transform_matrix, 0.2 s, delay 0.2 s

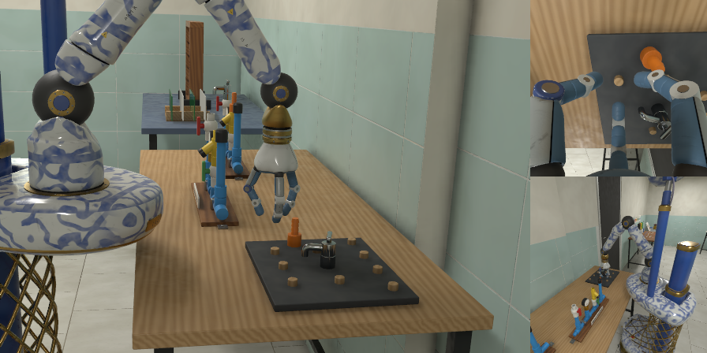R 426 189 857, -1 1 -100, 100 -4 -1, 43, tips 0 -30 146, 25 15 146, -25 15 147. Base. Camera 788 -1055 1259, -29 93 -25, 95 30 3
matrix: 0.044 0.999 -0.008 0.426 0.999 -0.044 0.011 0.189 0.010 -0.009 -1.000 0.857; gripper: 0.043; thumb: 0.000 -0.030 0.146; index: 0.025 0.015 0.146; middle: -0.025 0.015 0.147
base: 0.000 0.000 0.000

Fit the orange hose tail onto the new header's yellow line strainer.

matrix: 0.044 0.999 -0.001 0.459 0.999 -0.044 0.006 0.226 0.006 -0.001 -1.000 0.857; gripper: 0.041; thumb: 0.000 -0.028 0.146; index: 0.025 0.014 0.146
